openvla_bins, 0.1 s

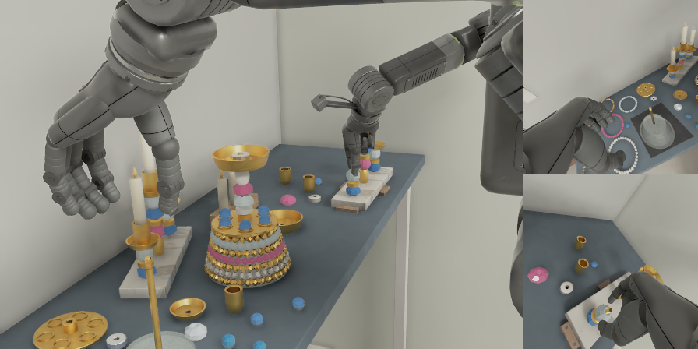R 205 -18 1375, 5 95 32, -5 -32 95, 19, tips 15 23 124, 15 70 125, 7 45 62, -10 43 56, -22 42 51. L -110 19 534, 13 87 48, 91 9 -40, 47, tips 15 -16 124, 21 -78 126, 4 -78 125, -12 -78 122, -27 -80 109. Base. Camera 518, -5 -95 -32

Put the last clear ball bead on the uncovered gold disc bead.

124 122 122 128 124 127 95 128 123 128 128 133 128 128 128 130 128 127 131 128 129 128 128 128 128 128 128 128 127 128 128 128 128 128 128 128 128 128 128 128 128 128 128 128 128 128 128
